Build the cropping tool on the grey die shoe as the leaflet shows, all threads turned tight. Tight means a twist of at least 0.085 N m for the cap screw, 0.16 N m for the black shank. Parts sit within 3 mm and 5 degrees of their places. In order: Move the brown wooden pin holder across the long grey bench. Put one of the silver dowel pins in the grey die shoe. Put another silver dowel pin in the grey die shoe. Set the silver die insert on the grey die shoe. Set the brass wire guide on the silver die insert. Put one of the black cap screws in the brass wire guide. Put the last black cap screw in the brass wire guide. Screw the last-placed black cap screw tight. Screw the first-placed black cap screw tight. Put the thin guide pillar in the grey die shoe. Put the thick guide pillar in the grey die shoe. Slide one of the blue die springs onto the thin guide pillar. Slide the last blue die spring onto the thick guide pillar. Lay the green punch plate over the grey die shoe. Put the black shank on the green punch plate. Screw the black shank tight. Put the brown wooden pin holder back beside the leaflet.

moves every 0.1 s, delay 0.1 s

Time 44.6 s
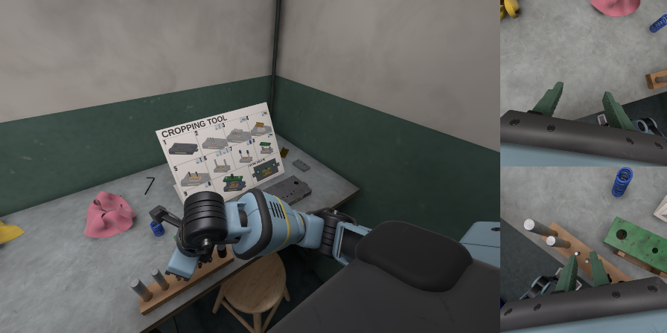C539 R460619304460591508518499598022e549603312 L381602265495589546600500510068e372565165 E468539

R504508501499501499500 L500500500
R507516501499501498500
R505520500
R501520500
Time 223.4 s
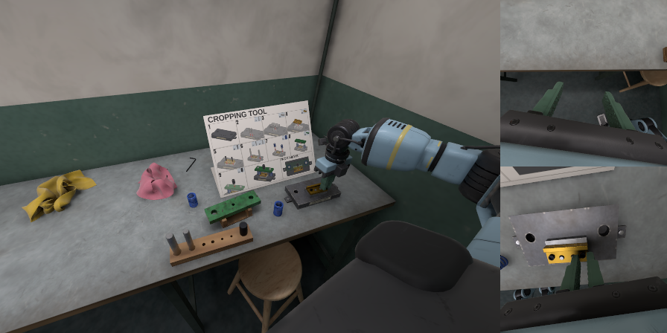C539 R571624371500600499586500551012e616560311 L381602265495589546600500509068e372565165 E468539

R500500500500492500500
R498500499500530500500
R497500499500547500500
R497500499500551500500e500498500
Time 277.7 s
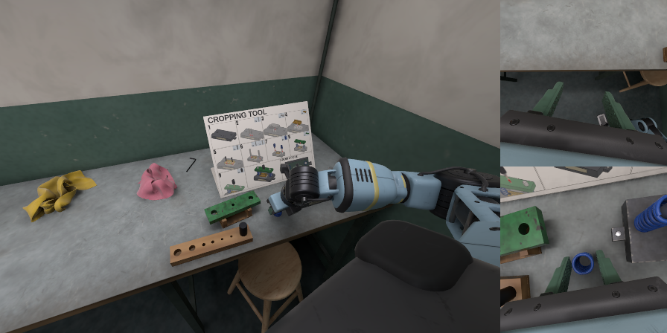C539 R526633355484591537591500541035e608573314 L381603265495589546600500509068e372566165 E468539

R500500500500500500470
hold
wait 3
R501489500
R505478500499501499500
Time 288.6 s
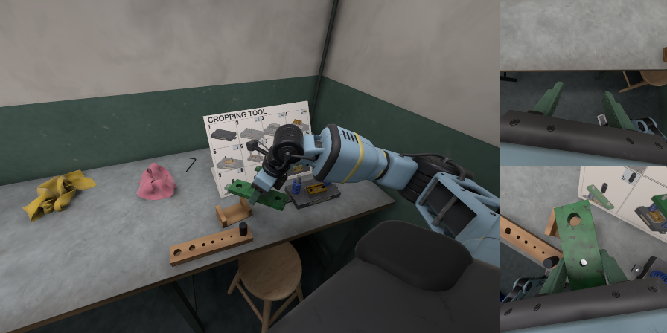C539 R509612352472594517556502583054e597571322 L381603265495589546600500509068e372566164 E468539

R524492505500535498500e507496498
R523492509500536498500e502497500
R521491513501536498500e498498502
R520491516501536498500e494499503
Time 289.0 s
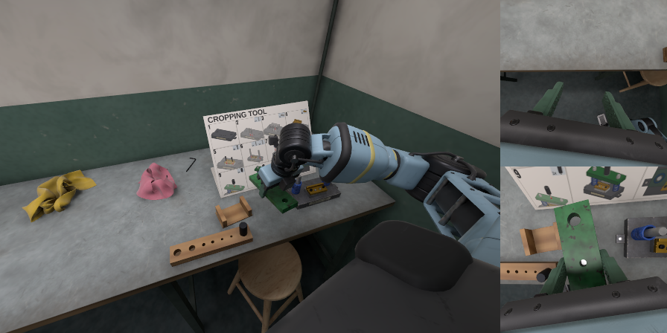C539 R521609355490595529593499535054e600569321 L381603265495589546600500509068e372566164 E468539

R518490521501536498500e490500505
R515490525502536499500e486500507
R513490530503536498500e482501509
R512490533504536498500e478501510
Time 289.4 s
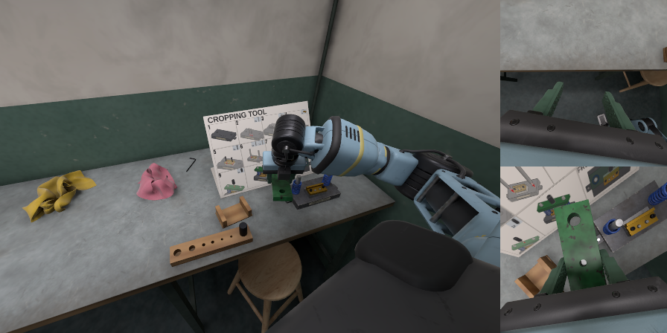C539 R528607366510594531598496481054e594570324 L381603265495589546600500509068e372566165 E468539

R510489535504536499500e476495511
R510490535504536499500e476485513
R510488535504535498500e475477514
R510489534503535498500e472478513
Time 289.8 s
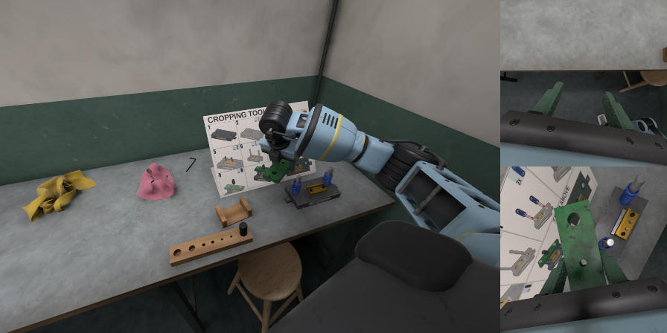C539 R534604381528592525574496432054e583565329 L381603265495589546600500509068e372566164 E468539

R509489534504535498500e469479511
R508492531504533498500e467484508
R506500523503524499500e472493505
R503509512502513499500e482501502
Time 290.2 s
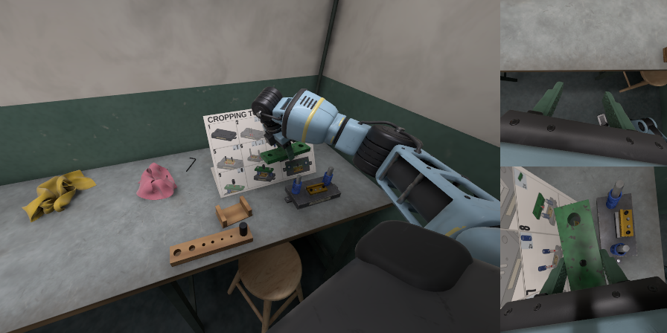C539 R538603394539591513534499406054e570559333 L381603265495589546600501509068e372566164 E468539

R501507505501506499500e491503500
R500500501e497500500
Re500498500
hold
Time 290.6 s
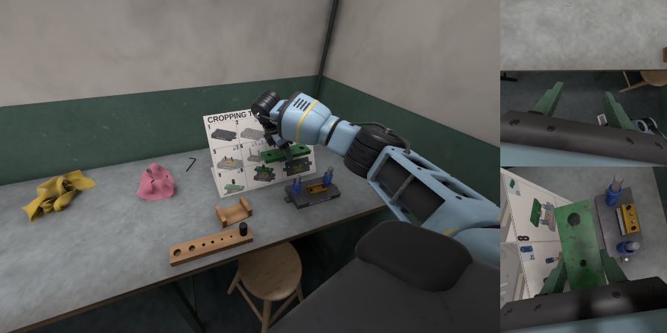C539 R538606396540591512529499404054e568560333 L381603265495589546600500509068e372566164 E468539

R500496498
R508497493
R518498487
R530499480
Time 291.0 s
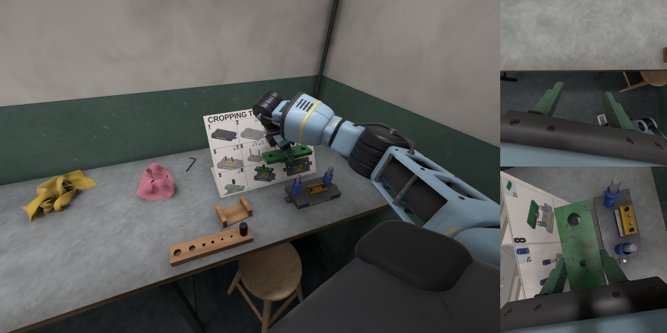C539 R542606393541591512530499404054e574561332 L381603265495589546600500509068e372566164 E468539

R536499476500499500500
R539500474
R537500474500500501500
R528503480
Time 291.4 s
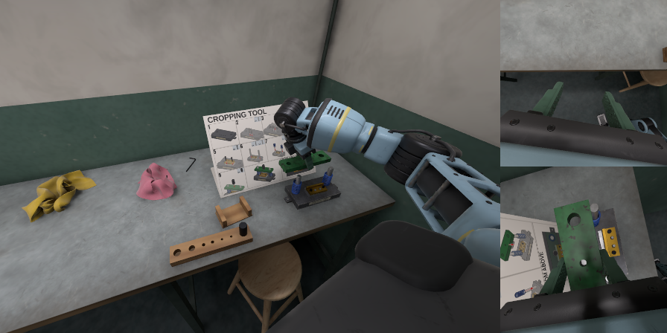C539 R556608383540591512531500405054e589562328 L381603265495589546600500509068e372566164 E468539

R518505487
R507503493
R502499498
hold
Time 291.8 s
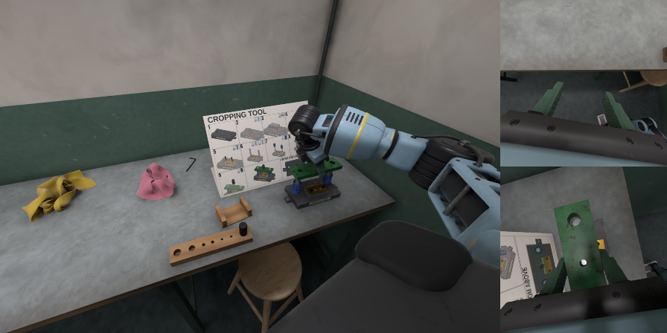C539 R563610378539591512530499405054e599562323 L381603265495589546600500509068e372566164 E468539

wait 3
R499495499
R499495498
hold
hold
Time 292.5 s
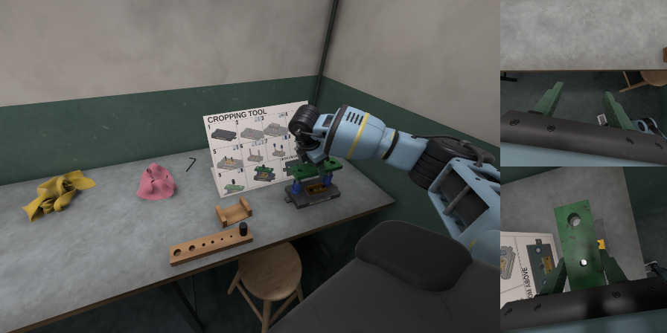C539 R563610378539591512530500405054e600562323 L381603265495589546600500509068e372566164 E468539

hold
R499497499
R499500499
R499502499
R499502500
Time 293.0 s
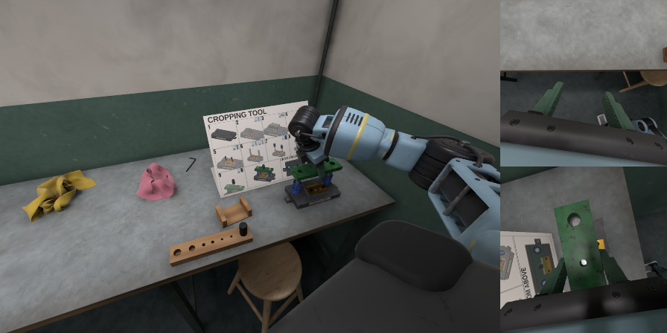C539 R563612378539591512530499405054e600562323 L381603265495589546600500509068e372566164 E468539

R499501500
R499501499
R499502498
R499502499
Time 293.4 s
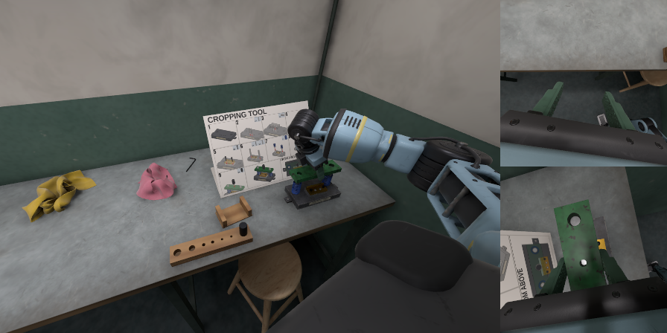C539 R563614378539591512530500405054e599563322 L381603265495589546600500509068e372566164 E468539

R499502499
R499501499
R499501499
R499501499
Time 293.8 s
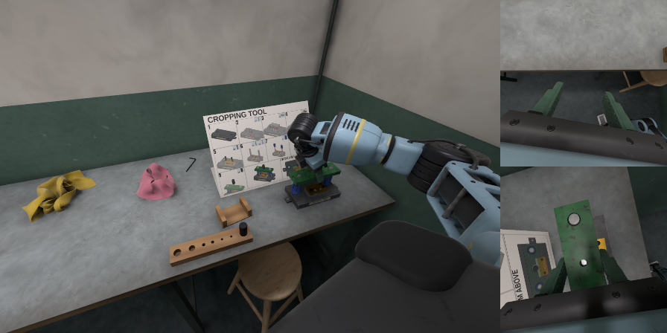C539 R563617378539591512530500405054e599564322 L381603265495589546600500509068e372566164 E468539

R499502499
R499502499
R499501499
hold
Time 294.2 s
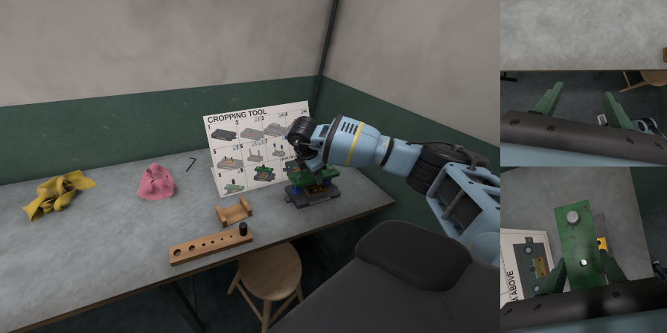C539 R563619378539591512530499405054e599564322 L381603265495589546600500509068e372566164 E468539

hold
R499496500500500500514
R500499500
hold
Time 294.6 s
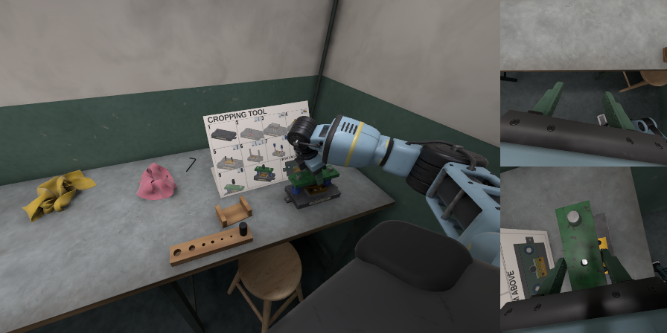C539 R563618379539591512530500405068e599565323 L381603265495589546600500509068e372566165 E468539

hold
hold
hold
hold
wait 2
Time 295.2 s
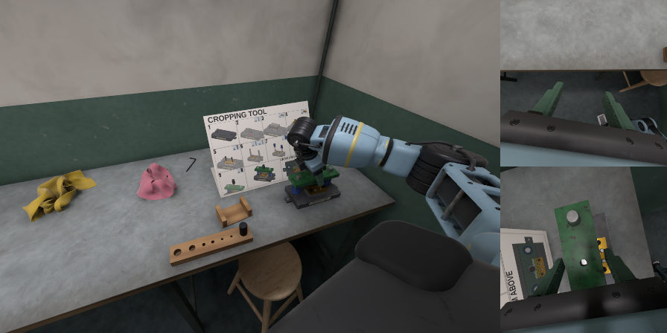C539 R563619379539591512530499405068e599565323 L381603265495589546600500509068e372566165 E468539

R500501500
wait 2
R500498500
R500488500
R499475500500499500474
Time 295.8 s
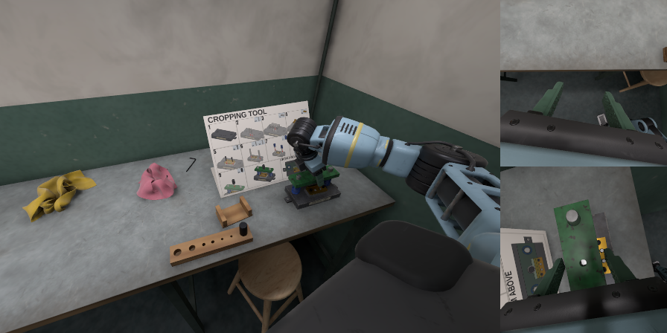C539 R563619379539591512530499405068e599565323 L381603265495589546600500509068e372566165 E468539

R492461495498493500500e502484502
R483456488496487501500
R470471479494477502500
R460492471492469503500
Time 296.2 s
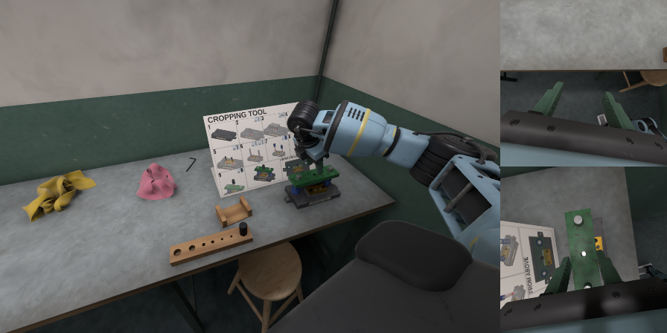C539 R559604376537592514540497408042e599559323 L381603265495589546600500509068e372566165 E468539

R456505468490466503500
R455510468490465503500
R455512467490465503500
R455512467490466504500
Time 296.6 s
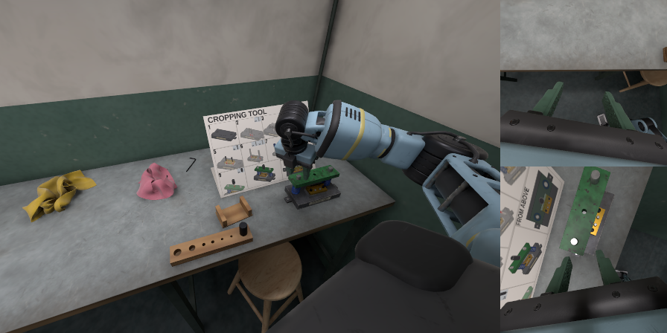C539 R538605362523596517583490445042e595561325 L381603265495589546600500509068e372566165 E468539

R455512466490466504500
R455511466490466503500e478506507
R455510466491466503500
R456510467491465504500
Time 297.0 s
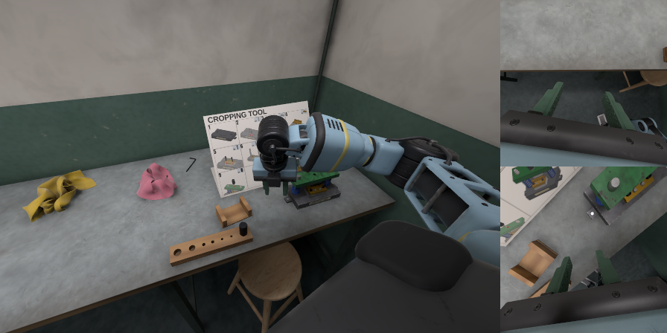C539 R517610348511599511599490495042e585565329 L381603265495589546600500509068e372566165 E468539

R457512467490466504500
R461513469491469503500
R473517478494479502500
R485519488497488502500
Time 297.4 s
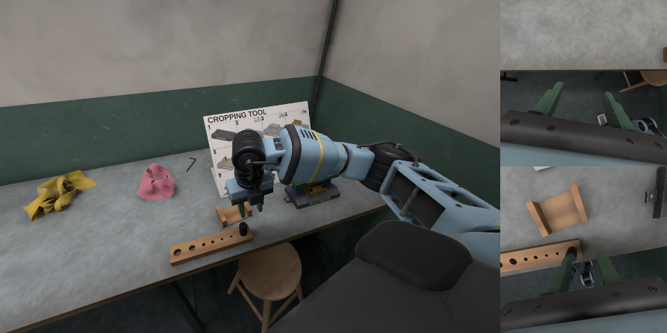C539 R501615336503600502592497539042e575569330 L381603265495589546600500509068e372566165 E468539

R495513496
R499504499
hold
hold
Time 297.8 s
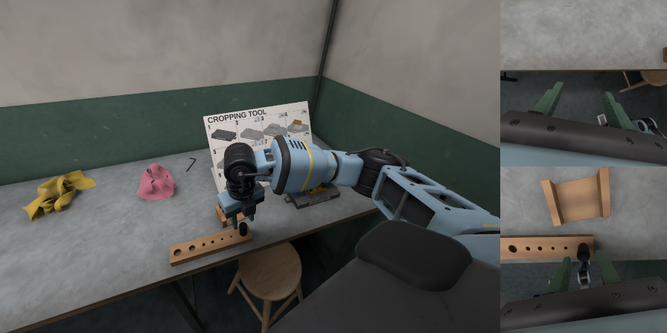C539 R497620333501600500587499549042e573572330 L381603265495589546600500509068e372566165 E468539

R500508500499500500500
R500516499
R500520499
R500518500
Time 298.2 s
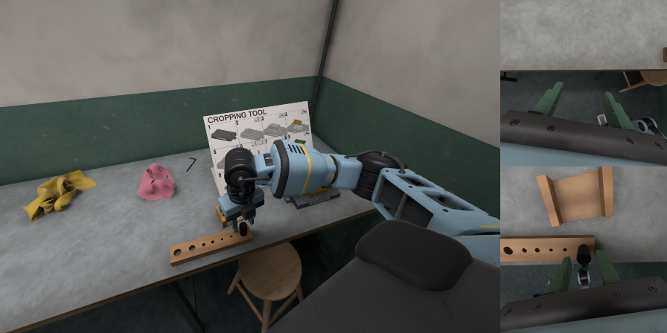C539 R497626333501600499587500549042e573574329 L381603265495589546600500509068e372566165 E468539

R500514500
R500508500500501501500
R500503500
hold
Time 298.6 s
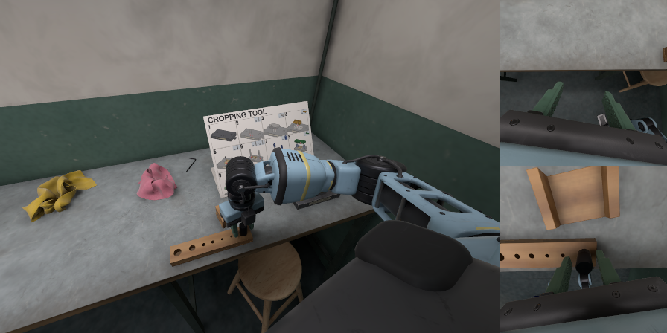C539 R497630333500600499588500548042e573576329 L381603265495589546600500509068e372566165 E468539

hold
R500500500500500500460
R500500500500500500460
R500500500500500500465
hold
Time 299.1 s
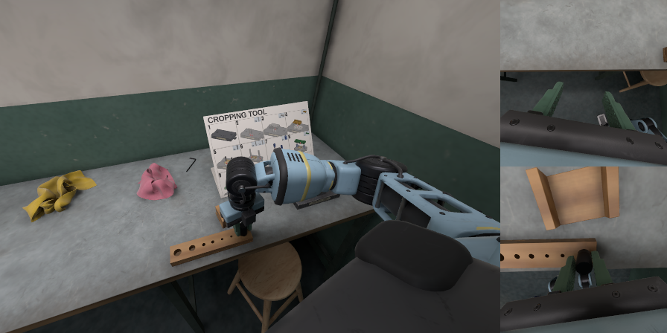C539 R497630333500600499588500548024e573576329 L381603265495589546600500509068e372566165 E468539

hold
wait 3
R500490500
R503479500500499500500
R516472505500498500500
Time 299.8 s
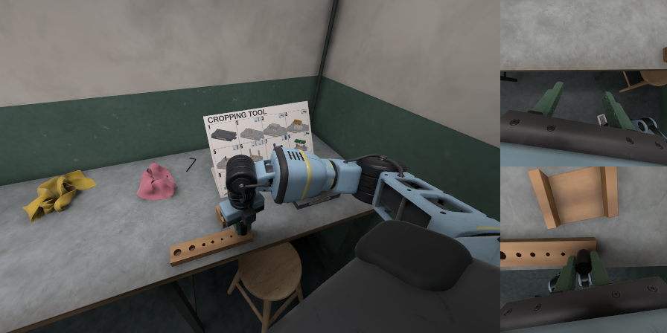C539 R497627332500600499588500548024e573576329 L381603265495589546600500509068e372566165 E468539

R532471509500496500500
R544477512500495500500
R551484515500494499500e548480490
R552488518500494499500e547480486
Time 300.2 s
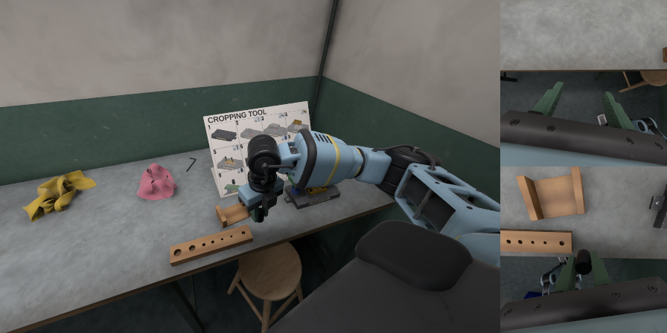C539 R512616336500600499585501553024e585569328 L381603265495588546600500509068e372566165 E468539

R551488522500494500500e544481483
R548488527500493500500
R545488532500493499500
R540487538500494499500
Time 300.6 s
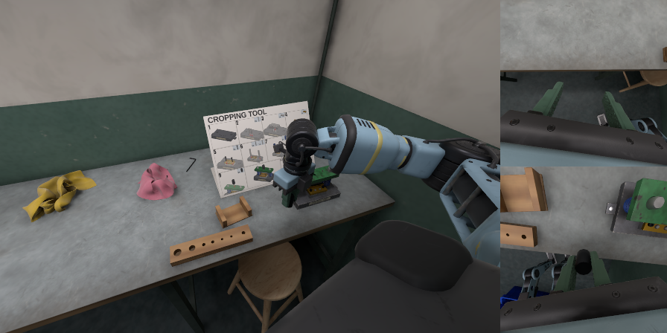C539 R536610348500600499578500563024e607559319 L381603265495589546600500509068e372566165 E468539

R536487542500494499500
R534488544500493500500
R532488545500493500500
R531489543500494499500
